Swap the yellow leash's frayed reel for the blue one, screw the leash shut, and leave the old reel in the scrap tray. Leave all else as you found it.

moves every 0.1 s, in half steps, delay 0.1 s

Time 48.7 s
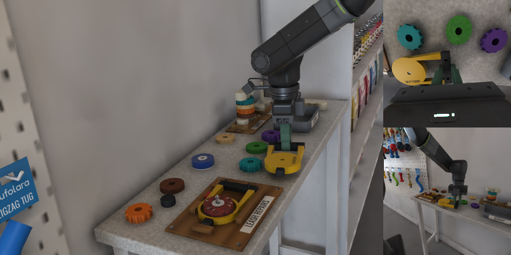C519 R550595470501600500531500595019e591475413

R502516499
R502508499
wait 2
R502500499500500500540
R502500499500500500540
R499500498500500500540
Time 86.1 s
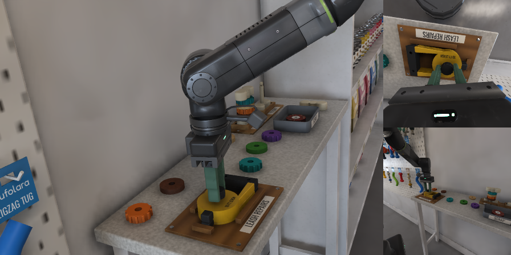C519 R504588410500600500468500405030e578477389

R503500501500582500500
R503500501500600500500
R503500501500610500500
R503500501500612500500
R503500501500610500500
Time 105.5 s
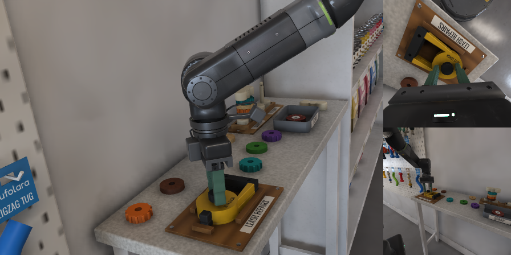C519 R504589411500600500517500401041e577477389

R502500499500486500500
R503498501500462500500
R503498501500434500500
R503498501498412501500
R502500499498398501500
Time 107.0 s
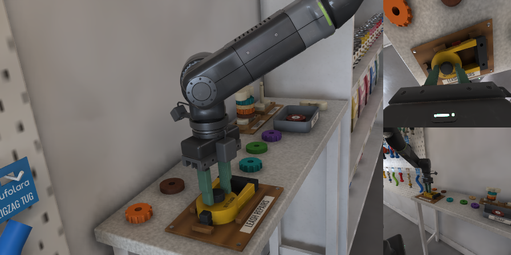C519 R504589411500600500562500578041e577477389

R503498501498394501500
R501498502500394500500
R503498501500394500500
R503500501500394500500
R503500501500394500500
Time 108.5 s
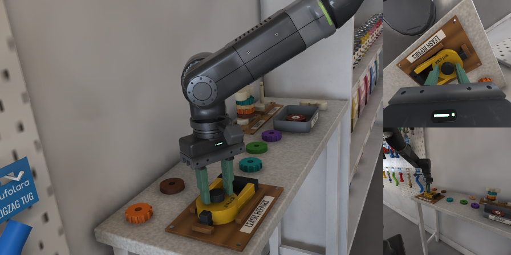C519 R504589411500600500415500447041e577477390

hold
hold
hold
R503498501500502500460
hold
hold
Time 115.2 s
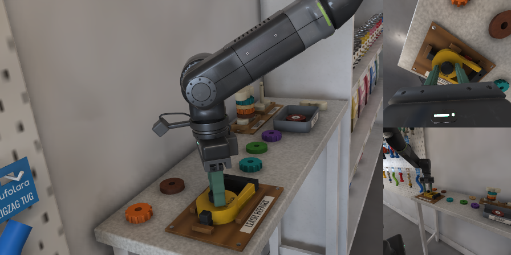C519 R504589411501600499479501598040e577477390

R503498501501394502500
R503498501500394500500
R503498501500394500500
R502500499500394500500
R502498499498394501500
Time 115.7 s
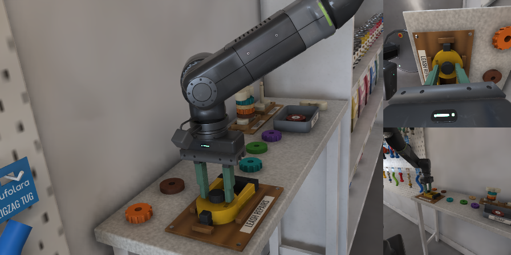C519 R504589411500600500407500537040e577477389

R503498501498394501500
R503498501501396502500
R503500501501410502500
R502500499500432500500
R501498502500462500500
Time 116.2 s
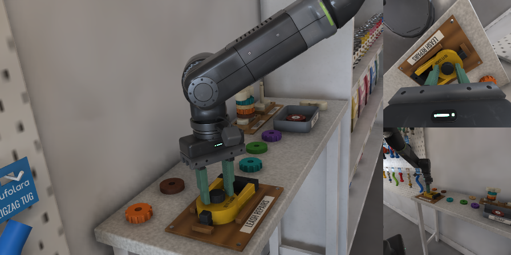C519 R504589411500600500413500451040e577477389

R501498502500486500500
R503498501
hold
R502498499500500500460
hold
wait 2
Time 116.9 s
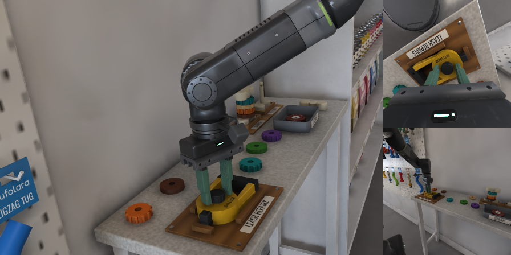C519 R504589411500600500419500441040e577477389

hold
hold
R503500501498504501500
R503500501500526500500
R503500501500552500500
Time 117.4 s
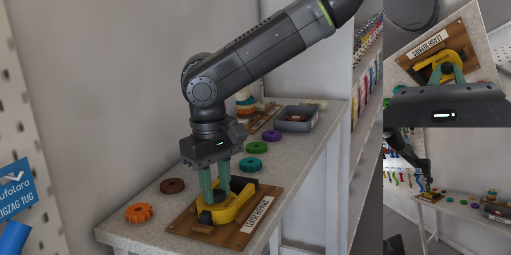C519 R504589411500600500417500444030e577477389

R503500501500578500500
R503500501500594500500
R503500501500602500500
R503500501500604500500
R503500501500604500500
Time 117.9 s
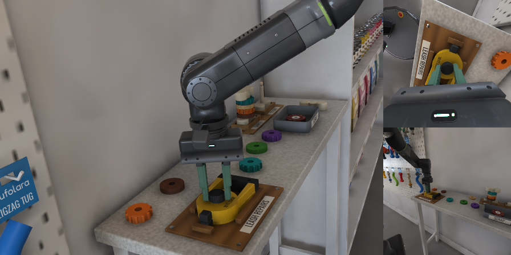C519 R504589411500600500402500519030e577477390

R503500501502604499500
R504500500502604499500
R504500500500604500500
R504500500500604500500
R503500501500604500500
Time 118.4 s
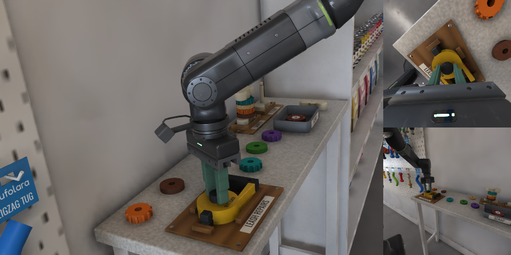C519 R504589411500600500459500591030e577477390

R502500499500604500500
R502500499500604500500
R502500499499604498500
R503500501499604498500
R503500501500604500500
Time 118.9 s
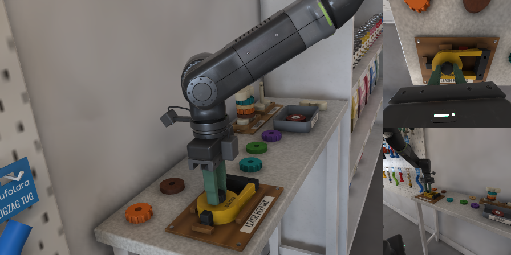C519 R504589411500600500551500586030e577477390

R502498499500604500500
R502498499499604498500
R502498499500602500500
R503500501502594499500
R503500501500584500500
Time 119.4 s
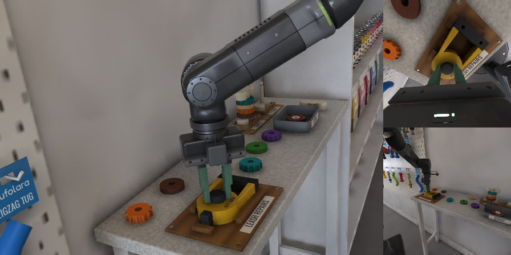C519 R504589410500600500600500510030e577477390

R503498501499576498500
R503498501499570498500
R504498500500564500500
R504500500500558500500
R504500500501552497500
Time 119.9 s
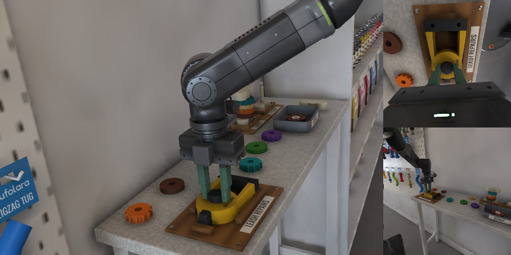C519 R504589411499600499586500449031e577477390

R506498499501544497500
R506498499500526500500
hold
hold
R504500500499502498530
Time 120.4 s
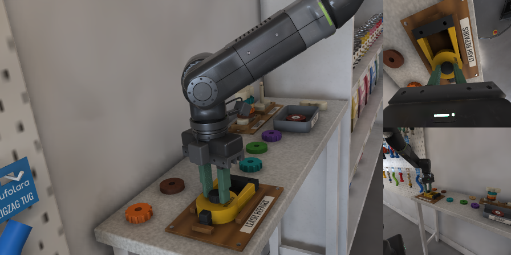C519 R504589411499600500572500430031e577477390

hold
hold
hold
hold
hold
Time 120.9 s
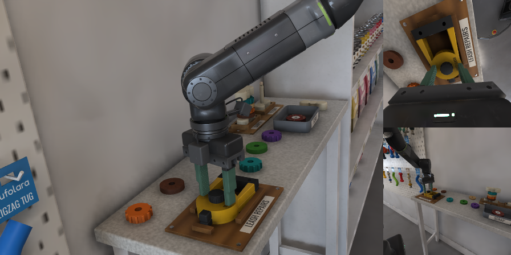C519 R504589411500600499571500430061e577477390

R502496499
R502488499
R503474501
R503446501
R503420501
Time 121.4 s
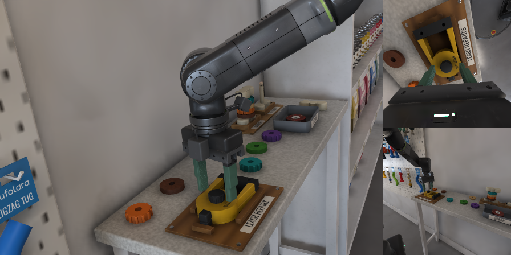C519 R504586411500600499571499430061e578477390

R503408501
R502410499
R502434499
R503462501
R501484502
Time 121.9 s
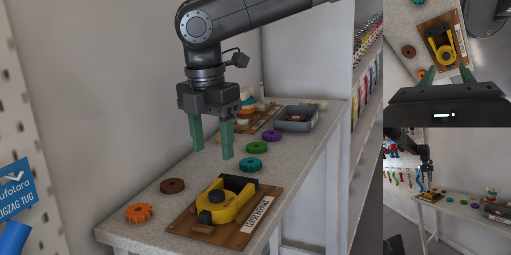C519 R504565410500600499571500430061e587473389

hold
hold
hold
hold
hold
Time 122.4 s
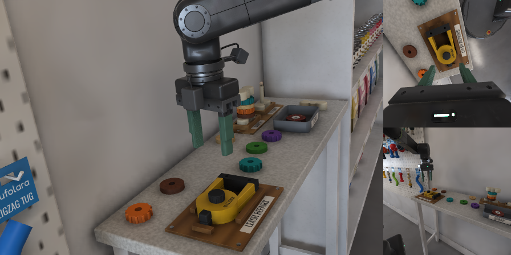C519 R504564411500600499571500430061e588473389

hold
hold
hold
hold
hold
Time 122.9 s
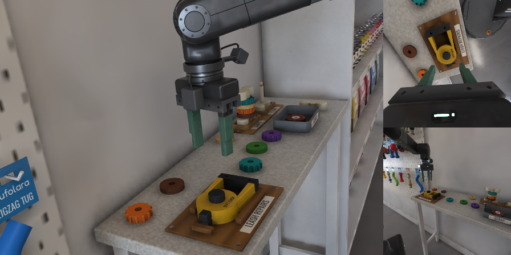C519 R504564411500600499571499430061e588473389

done
